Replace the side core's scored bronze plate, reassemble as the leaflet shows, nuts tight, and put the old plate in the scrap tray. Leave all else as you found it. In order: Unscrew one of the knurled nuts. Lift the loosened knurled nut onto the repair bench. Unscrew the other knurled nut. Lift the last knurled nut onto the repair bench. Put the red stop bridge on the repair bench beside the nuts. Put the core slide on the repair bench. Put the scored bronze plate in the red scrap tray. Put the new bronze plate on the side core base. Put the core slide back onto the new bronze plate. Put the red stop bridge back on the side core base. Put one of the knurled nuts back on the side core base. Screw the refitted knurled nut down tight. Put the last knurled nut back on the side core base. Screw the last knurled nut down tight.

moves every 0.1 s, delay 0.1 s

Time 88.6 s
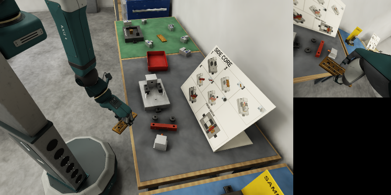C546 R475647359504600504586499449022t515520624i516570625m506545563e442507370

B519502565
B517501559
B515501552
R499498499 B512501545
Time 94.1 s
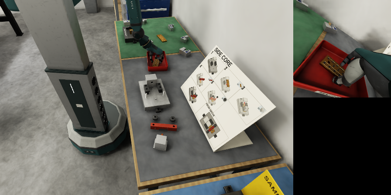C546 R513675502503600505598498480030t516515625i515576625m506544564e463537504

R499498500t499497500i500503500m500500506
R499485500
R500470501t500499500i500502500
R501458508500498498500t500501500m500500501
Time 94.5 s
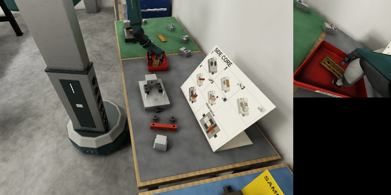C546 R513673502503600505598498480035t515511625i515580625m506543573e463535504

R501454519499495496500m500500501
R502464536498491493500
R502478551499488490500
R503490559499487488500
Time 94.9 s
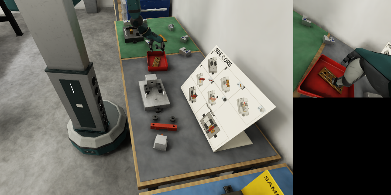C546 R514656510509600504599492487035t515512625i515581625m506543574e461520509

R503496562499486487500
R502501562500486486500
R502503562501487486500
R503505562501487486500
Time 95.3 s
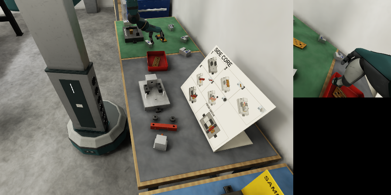C546 R515653534526596506596474507035t515512625i515581625m506543574e461522523

R503506562502487486500
R503507562502487486500
R503508562503488487500
R502509560503489487500
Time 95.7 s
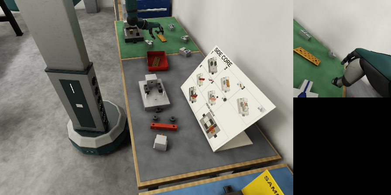C546 R517655559542590514587456523035t515512625i515581625m506543574e460533538

R502509556504490488500
R502508547503492490500
R501506536503494492500
R500504521502496495500
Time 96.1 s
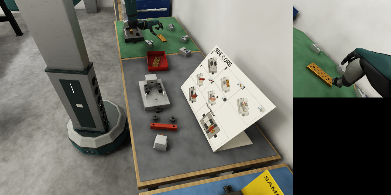C546 R519658582553581524574441533035t515512625i515581625m506543574e456545549

hold
hold
hold
hold
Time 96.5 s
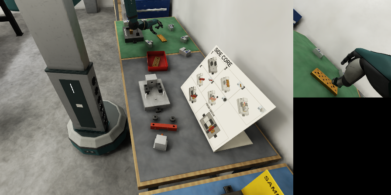C546 R519659587556578527570438534035t515512625i515581625m506543574e454549551

hold
hold
R506506502497501510500
R511512504493501520500
R514513505492502524500
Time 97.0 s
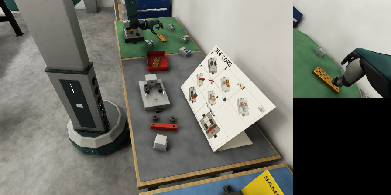C546 R521661588549584525576445535035t515512625i515581625m506543574e454548551

R514514505492502525500
R514514505491503525500
R513514505491503524500
R510517504493502520500
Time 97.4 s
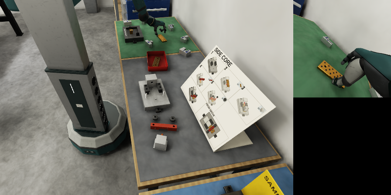C546 R525668590517598513590479537035t515512625i515581625m506543574e455544551

R508519502494502515500
R504517500497501509500
R501513500
R499508500
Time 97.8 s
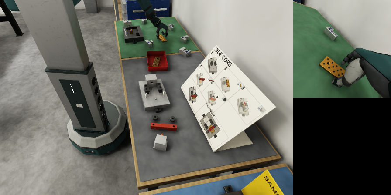C546 R527675590499600506593499536035t515512625i515581625m506543574e454552550

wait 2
R500501499500500500500
Rt500504500i500495500
hold
Ri500495500
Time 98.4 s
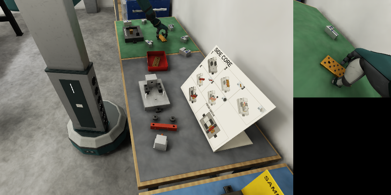C546 R527676590499600506593499536034t516512625i515580626m506543574e454554550

Rt500504500i500495500
Rt500504500i500495500
Rt500505500i500495500
Ri500499500
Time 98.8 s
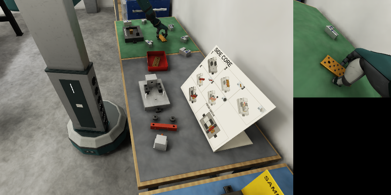C546 R527676590498600506593499536029t516515625i515574626m506543574e454554550

Rt500505500
Rt500505500
Rt500506500
Rt500506500
Rt500507500
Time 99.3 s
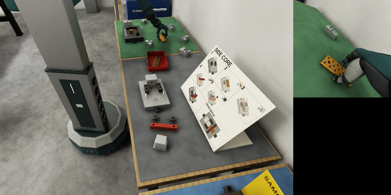C546 R527676590499600506593499536024t516520625i515574626m506543574e454554550

Rt500507499
Ri500494499
Rt500513497i501486497m500500497
Rt501520495i502480495
Rt501521494i502480495m500500497
Rt502522494i503480495m500500497
R500500500m500500497
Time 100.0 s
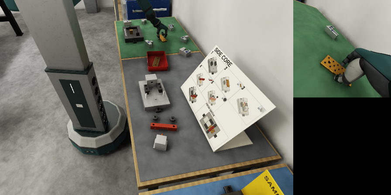C546 R527676590498600506593499536020t515523625i515572625m506543571e454554550

R500498500m500500497
R501497500t501521495i502479495m500500497
R501495501
R500493500m500500497
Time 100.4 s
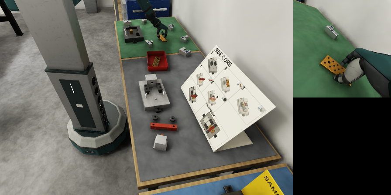C546 R527676590499600506593499536020t515523625i516572626m506543567e454554550

R500491500
R501491500
R500493500t502521494m500501498
hold
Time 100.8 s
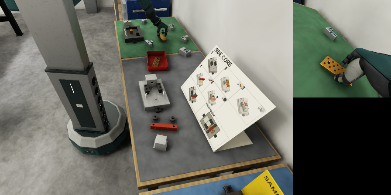C546 R527673590499600506593499536020t515523625i515572626m506544564e454551550

hold
hold
R498488500
R495477498t502519495i502481495m500501500
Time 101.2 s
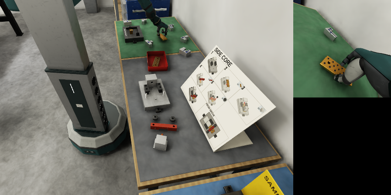C546 R527673590499600506593499536020t515523625i515572626m506544563e454550550

R488468494
R480467490t502518495
R474469487i503482495
R469473485
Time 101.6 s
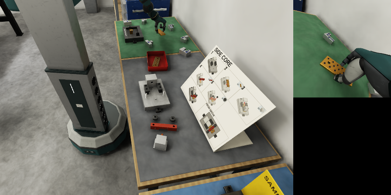C546 R521660587499600506593498536021t515523625i515572626m506545563e455535551

R466478483
R464482482
R463485482
R463486482
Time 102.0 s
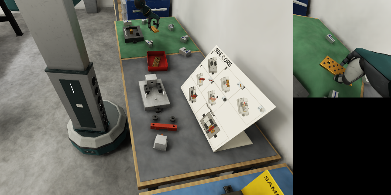C546 R507651580500600506593498536021t515523624i516572625m506545563e453519550

R467488484
R473489486500501501500
R484493492
hold
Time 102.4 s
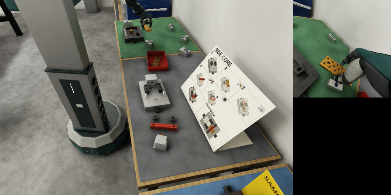C546 R495647573499600506594499535021t515523624i516572625m506545563e451510548

R499500500
hold
hold
B496500499
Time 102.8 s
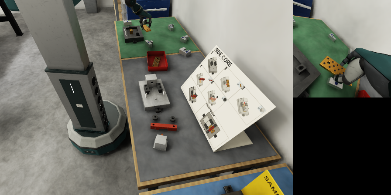C546 R494647573499600506594499535021t515523624i516572625m506545563e451509548

B489500498
B481500497
B474500496
B466500494
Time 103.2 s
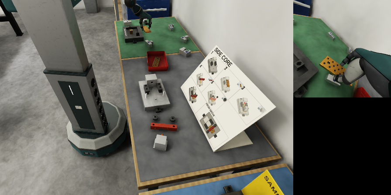C546 R494647567499600506594499535021t515523624i516572625m506545563e451509544

B459500493
B452500492
B446501491
B441501489
